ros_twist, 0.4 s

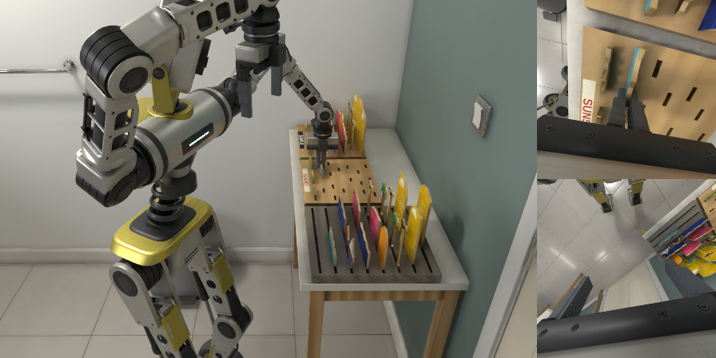R 279 1 558, 0 0 -100, 0 100 0, 110. L 163 627 47, 0 0 -100, 88 48 0, 6. Base. Camera 711 -759 927, -41 74 -54, 88 48 -1

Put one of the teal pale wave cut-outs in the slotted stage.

right_twist: {linear: {x: 0.000, y: 0.000, z: 0.000}, angular: {x: 0.00, y: 0.00, z: 0.00}}
right_gripper: {position: 0.110}
left_twist: {linear: {x: 0.000, y: 0.000, z: -0.017}, angular: {x: 0.00, y: 0.00, z: 0.00}}
left_gripper: {position: 0.000}
cmd_vel: {linear: {x: 0.000, y: 0.000}, angular: {z: 0.000}}
